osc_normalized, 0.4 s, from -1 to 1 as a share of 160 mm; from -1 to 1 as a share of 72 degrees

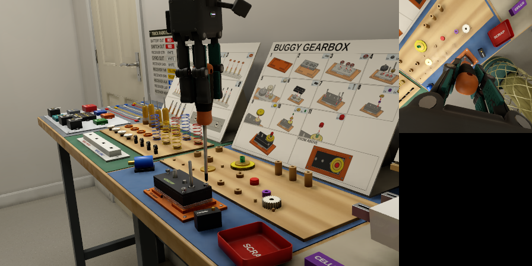R 714 -125 203, 1 0 -100, -98 -21 -1, 30. Camera 213 -556 291, 73 64 -24, 65 -76 -6

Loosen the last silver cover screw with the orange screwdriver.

[-0.007, 0.007, -0.003, 0.004, 0.004, -0.621, 0.62]
